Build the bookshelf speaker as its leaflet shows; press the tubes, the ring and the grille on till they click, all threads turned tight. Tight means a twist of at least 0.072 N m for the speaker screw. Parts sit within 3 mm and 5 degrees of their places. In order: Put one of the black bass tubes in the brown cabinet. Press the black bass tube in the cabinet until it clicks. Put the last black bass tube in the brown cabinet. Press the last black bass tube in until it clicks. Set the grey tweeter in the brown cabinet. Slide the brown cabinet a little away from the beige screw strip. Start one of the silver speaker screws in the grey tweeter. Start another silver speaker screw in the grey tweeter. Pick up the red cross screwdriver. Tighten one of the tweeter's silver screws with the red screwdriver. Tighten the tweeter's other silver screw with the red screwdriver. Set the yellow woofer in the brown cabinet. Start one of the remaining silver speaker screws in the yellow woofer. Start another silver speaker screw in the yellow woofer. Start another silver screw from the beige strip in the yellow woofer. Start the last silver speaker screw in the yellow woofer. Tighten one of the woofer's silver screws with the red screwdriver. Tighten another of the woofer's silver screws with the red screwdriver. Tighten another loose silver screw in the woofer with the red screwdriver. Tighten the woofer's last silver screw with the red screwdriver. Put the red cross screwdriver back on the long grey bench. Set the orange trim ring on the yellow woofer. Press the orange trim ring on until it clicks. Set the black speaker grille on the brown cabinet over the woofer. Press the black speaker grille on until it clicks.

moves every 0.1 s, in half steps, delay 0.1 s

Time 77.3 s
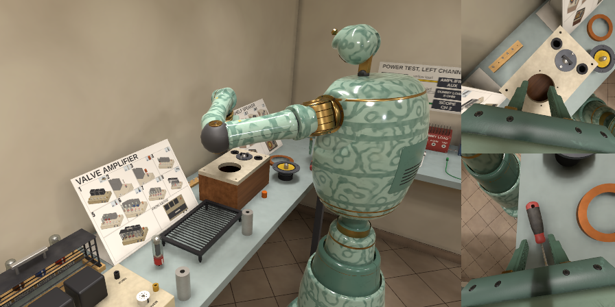C523 R608672639490594467404500528040e681615631 L493624561501594535600499498040e489582471

R500506500
hold
hold
R500524500503500500500
R498548501503498500500
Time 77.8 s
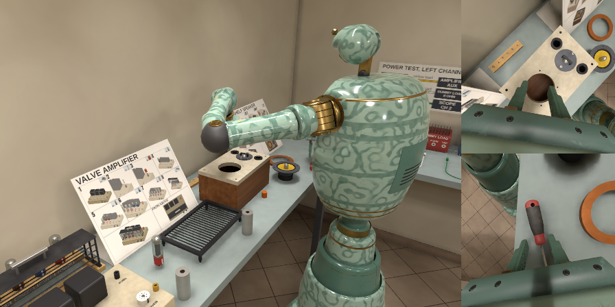C523 R608674639491594467404500528040e680616631 L493624561501594535600500498040e489582471

R497548500
R498534501
R500516500
R500504500
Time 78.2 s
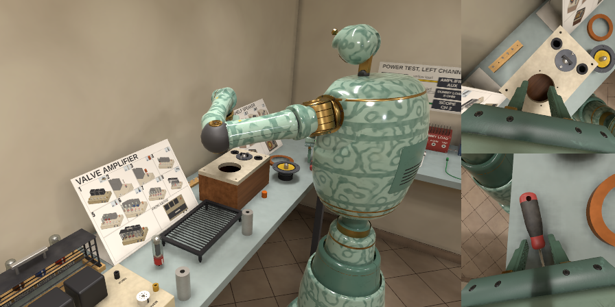C523 R607683640491594467404500527040e678620629 L493624561501594535600500498040e489582471

R500504500500500500460
hold
hold
hold
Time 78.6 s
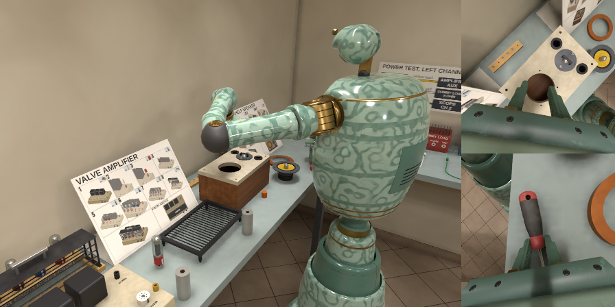C523 R607683640491594467404500527026e678620629 L493624561501594535600500498040e489582471

hold
hold
R499480498500502503500 L519496518506502498500
R493454498501502507500e514490502 L542492538514502492504
R474434495502508519500e519494495 L563488555520502487500
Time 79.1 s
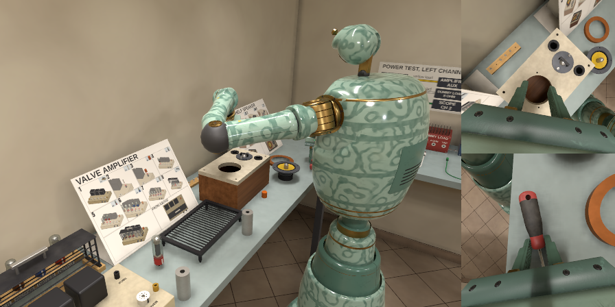C523 R607681640489594468404499528026e679619630 L496624564503593538600498498040e489582471

R453428491502512532500e520506487 L579486565526504485506
R439436490502516542500 L585488570528506483500
R430448489501518547500 L585490573528506483505
R426452489501520550500 L583494574529504482500
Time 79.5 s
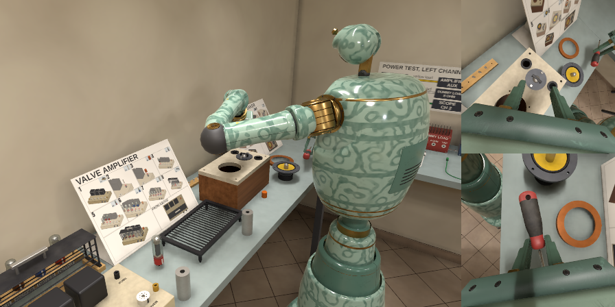C523 R596667638464589472410475536026e683620627 L512621578514583553599488493055e488586479

R426450489501520553500 L585496573529504482500
R427450491501520553500 L587498572529506482500
R429450490502520552500e486558440 L584502572529506482500
R430448491501520550500 L581506568526504482500
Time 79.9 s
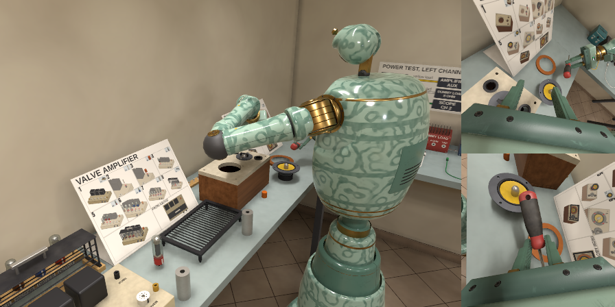C523 R580656636430568480432444548026e684629618 L531621594526568568596477486055e489596490

R430448491499520551500 L575506563525504483500
R431448490501520553500 L561506552523502487500
R437448491502520552500 L543506535515502490500
R445454492502516544500 L524504517
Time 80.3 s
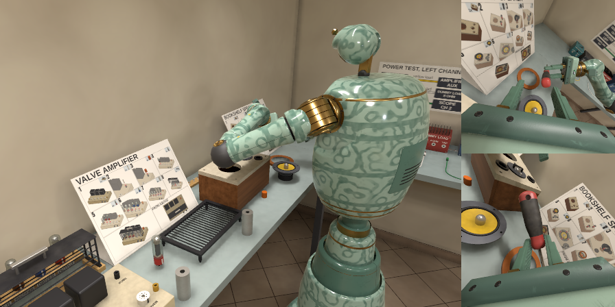C523 R565645634407537492465424555026e677641604 L545623607535553578593469479055e494608501

R458464495499512534500 L507500505504500499500
R478480497499508518500 L500500500
R493492498501504507500 L499500498500500500500
L502500499
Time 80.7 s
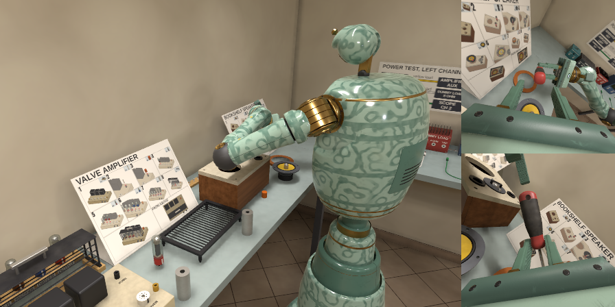C523 R557639633402517500486419557026e670647594 L547623608536550579592469478055e495611502

hold
L502502503500500500495
L512510519499502498500
L523520536
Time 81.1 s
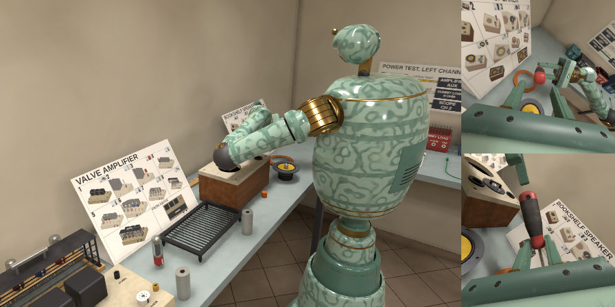C523 R557639633401517500486419557026e669648593 L547624609536550579592469478050e495611503

R500500500 L526526546499502498500
L527530550499500498497
L526532553
L525532552
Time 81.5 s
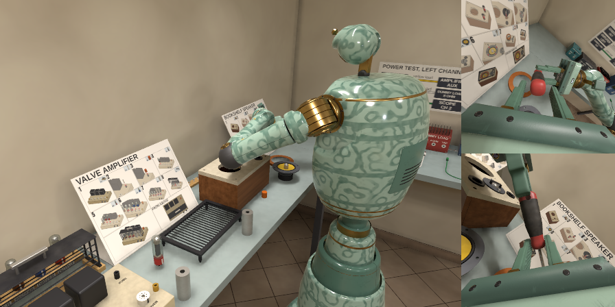C523 R557639633401517500486419557026e669648593 L553630620538551577592467477047e500615512

L522528544
L517522535
L510512520
hold
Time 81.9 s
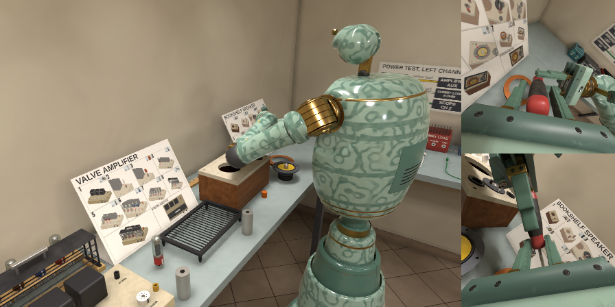C523 R557639633401517500486419557026e669648593 L557636629537551578592467477047e506618521

hold
L499500498
hold
L500500500500500500460
L502500499500500500460
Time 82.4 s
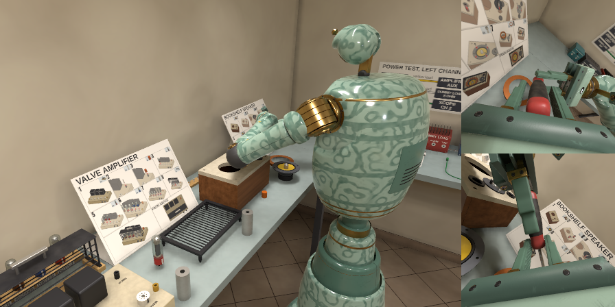C523 R557639633401517500486419557026e669648593 L557636629537551578592467477046e506619522

L502498499500500500468
hold
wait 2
R500498500500500500516
hold
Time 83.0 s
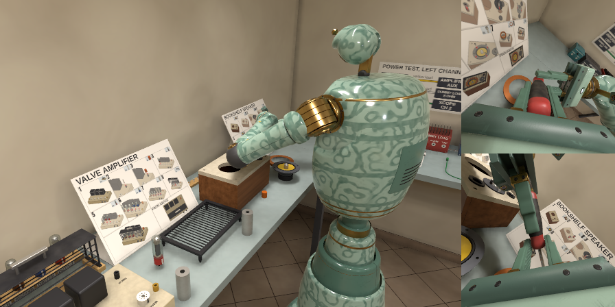C523 R557639633401517500486419557026e669648593 L557636629537551578592467478029e506619522

hold
hold
R500500497
hold
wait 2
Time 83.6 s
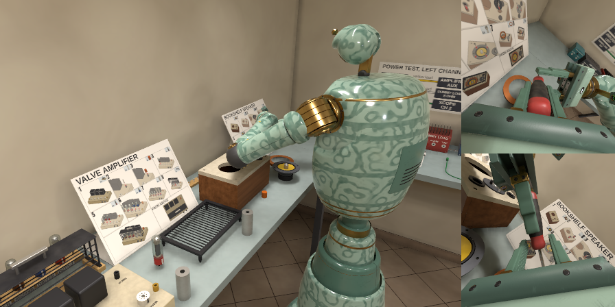C523 R557639633401517500486419557042e669648593 L557636629537551578592467478029e506619522

R520496500e512500493
R540492499e529496492
R550490499e541494494
R550490499e541492494
R540492499e535492493
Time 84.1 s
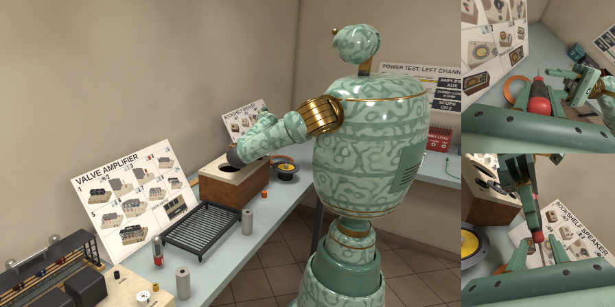C523 R564638633401517500486419557042e675647592 L557636629537551578592467478029e506619522

R527494499e525494496
R514496499e512496499
Re503498500
hold
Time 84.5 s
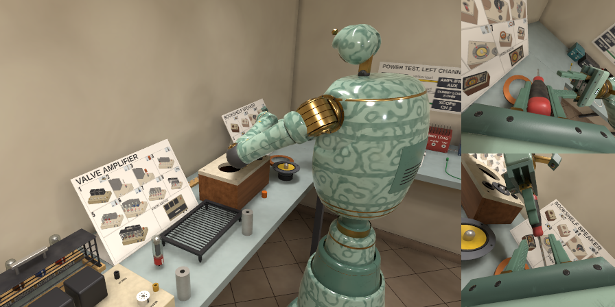C523 R571637633401517500486419557042e681646591 L557636629537551578592467478029e506619522

hold
hold
R522490508
R543478520
R563468529e543480512
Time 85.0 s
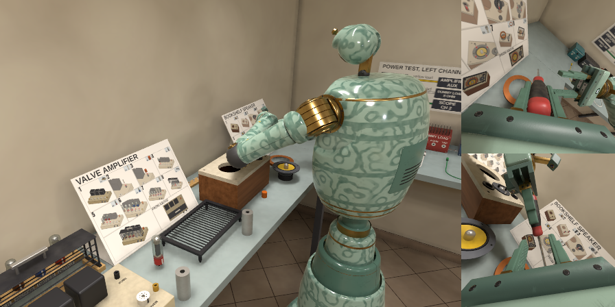C523 R572636634401517500486419557042e682645591 L557636629537551578592467478029e506619522

R577462536e547476511
R584462539e551472511
R586462539501498502500e550470509
R588466541e546470507
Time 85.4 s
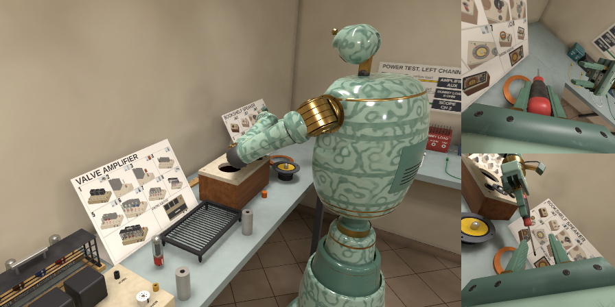C523 R588629642401517501486419557042e692640593 L557636629537551578592467477029e506619522

R588470541e542470505
R589472542500500500500e539470505
R590474544e535472506
R587480543
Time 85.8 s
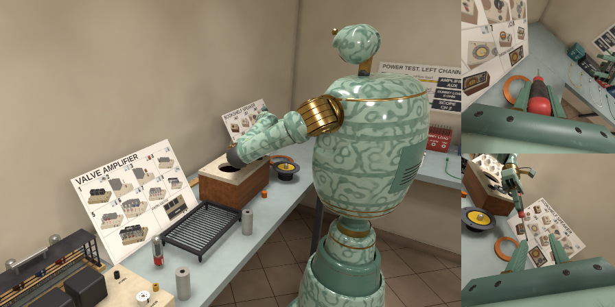C523 R608622651401517500486419557042e702633594 L557636629537551578592467478029e506619522

R582484540
R566488532
R546492523
R524496512
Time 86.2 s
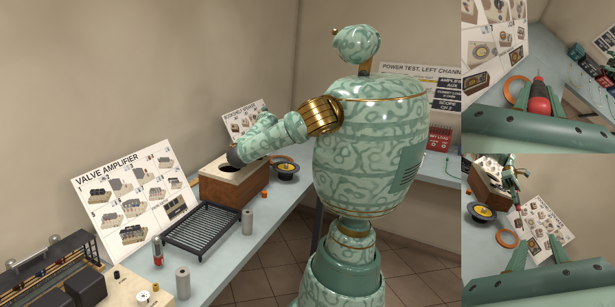C523 R625619659401517500486419557042e708628596 L557636629537551578592467478029e506619522

R508498504
hold
hold
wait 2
R502496499 L500496500
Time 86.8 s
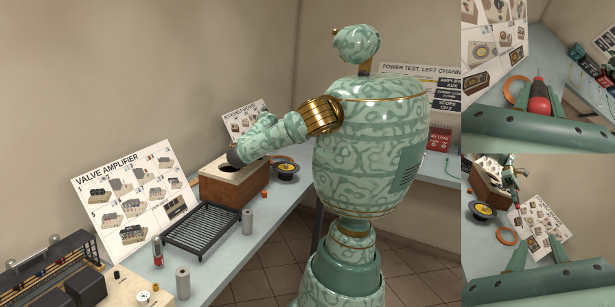C523 R628618661401517500486419557042e709626596 L557636629537551578592467478029e506619522

R502490499e504486499 L500488500e496480498
R500478497e507470499 L500476497e492458499
R500466497e508458501 L500466497e490442497
R502458499501500502500e508452501 L500460497e492436499
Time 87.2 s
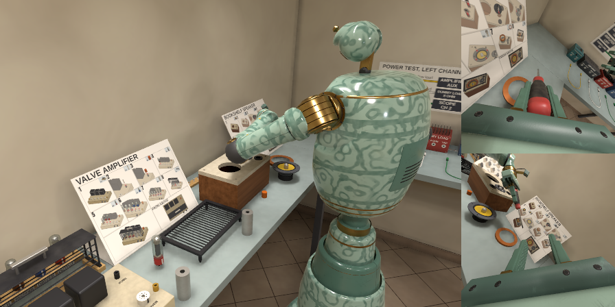C523 R628615660401517500486419557042e710623596 L557632629537551578592467478029e505614522

R500450500e510448503 L502450499e493430501
R500446500e508448504 L502446499e493428501
R502450499e507450502 L500448500501502502500e496432501
R500456497e506452501 L499454498e499440498
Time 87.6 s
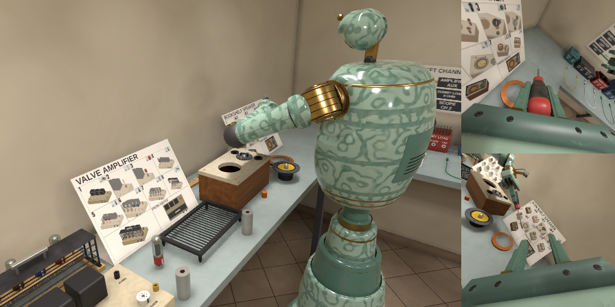C523 R628604661401516500487419557042e712612597 L557622629537551578592467477029e504599522

R499458498e506454501 L499458498500500500500e499444498
R500462500e504456502 L502460499e499448498
R500460500e503458500 L500460500e500448500
R500460500e503458500 L500460500e500446500
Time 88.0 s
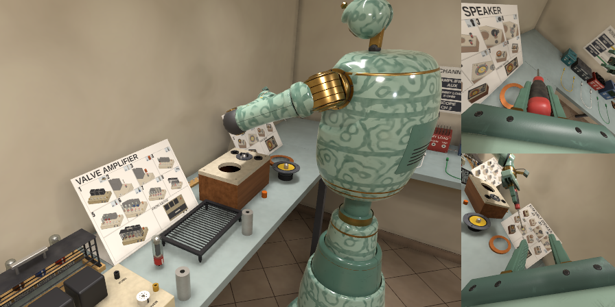C523 R628595660401516500487419557042e713602597 L557612629537551578592467477029e504587522

R502458499e503456500 L502458499e500446500
R502460499e503456500 L500462497e502448499
R500456500e504454502 L500456500e500444500
R500460500e503456500 L500458500e500446500
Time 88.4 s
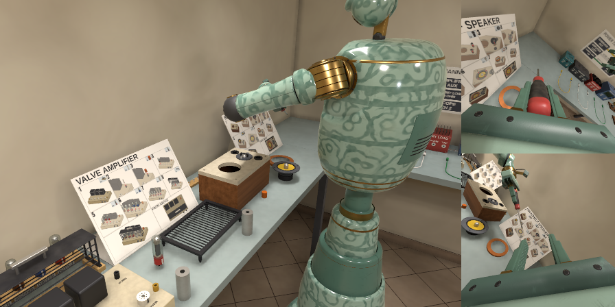C523 R628586661401516500487419557042e714593597 L557604629537551578592467477029e504575522

R500462500e503456500 L500460500e500448500
R500458500e503456500 L499458498e500446500
R499458498e503454500 L500458497e498444501
R499458498e503454500 L502458499e498442501
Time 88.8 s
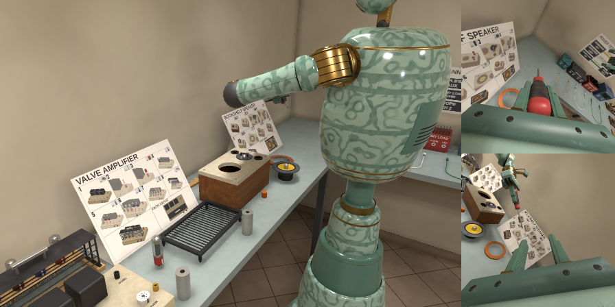C523 R628577661401516500487419557042e714583597 L557595629537551578592468477029e504563522

R502460499e503454500 L502460499e500444503
R502460499e503454500 L500460500e500444503
R500466500e503456500 L500466500e500444503
R500474500e502462499 L499474498e500450503
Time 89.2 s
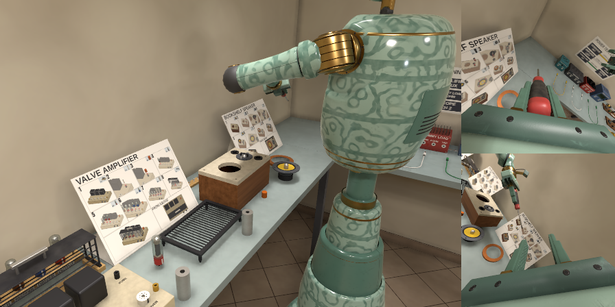C523 R628568661401516500487419557042e715573597 L557586629537550578592467477029e504551523

R500484500e502476499 L499484498e500464503
Re503492500 Le498480504
R499498498499500498500
hold
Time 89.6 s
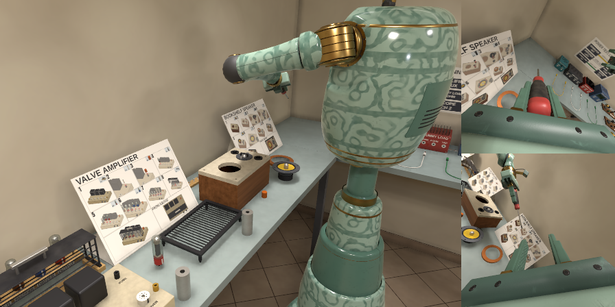C523 R628566661401516500486419557042e715567597 L557584629537551578592467477029e503543523

hold
R502498499
L496500495494494492500
L489504486480482475500
L480506478467468457500
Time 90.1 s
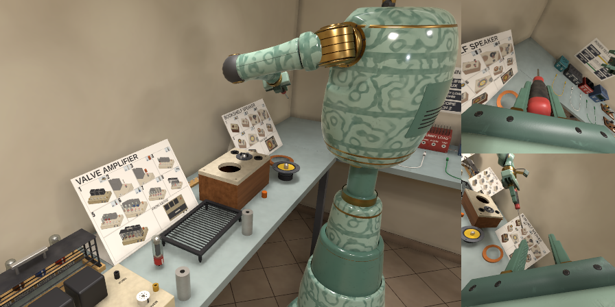C523 R628566661401517500486419557042e716567598 L557584629537551578591465479029e503543523

L471508469454452444500
L467512465446442438500
L466514463445438436500
L466514463446432438500
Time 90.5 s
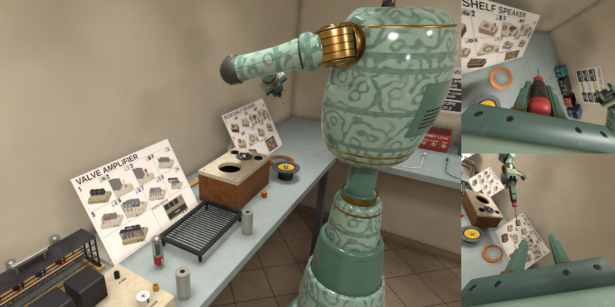C523 R628566661401517500486419557042e716567598 L551586622534561571570433524029e501543519

L466514463446428441500
L466514463448426444500
L466514463451424447500
L466514463452420449500
